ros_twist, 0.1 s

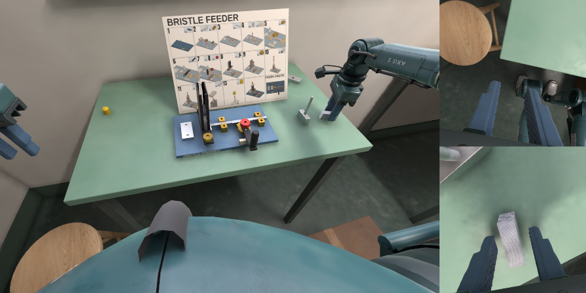R 527 -498 826, 0 0 -100, 93 -37 0, 37. L 400 300 983, 0 0 -100, 0 -100 0, 29. Base. Head -12 50. Camera 105 -16 1258, 63 -13 -77, -21 -98 0

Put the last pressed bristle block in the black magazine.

right_twist: {linear: {x: 0.000, y: 0.000, z: 0.000}, angular: {x: 0.00, y: 0.00, z: 0.00}}
right_gripper: {position: 0.000}
left_twist: {linear: {x: 0.000, y: 0.000, z: 0.000}, angular: {x: 0.00, y: 0.00, z: 0.00}}
left_gripper: {position: 0.029}
cmd_vel: {linear: {x: 0.000, y: 0.000}, angular: {z: 0.00}}
head: {pan: 0.00, tilt: 0.00}
